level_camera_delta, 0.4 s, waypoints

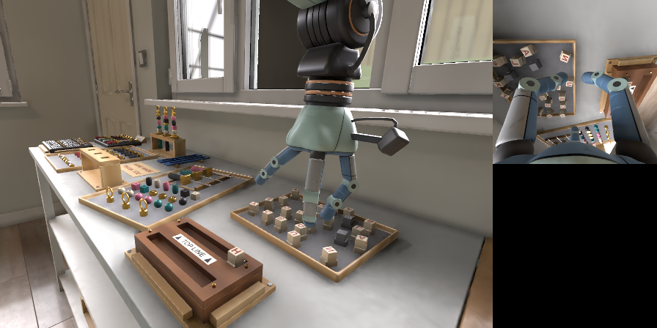R 98 157 344, -4 100 -2, -99 -5 -16, 87, tips 0 -21 146, 18 11 147, -97 56 127. Base. Camera 1003, 1 25 97, 100 -2 0

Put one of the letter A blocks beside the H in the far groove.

R582525534503500495499t500501500i500500500m500500499 B500500500
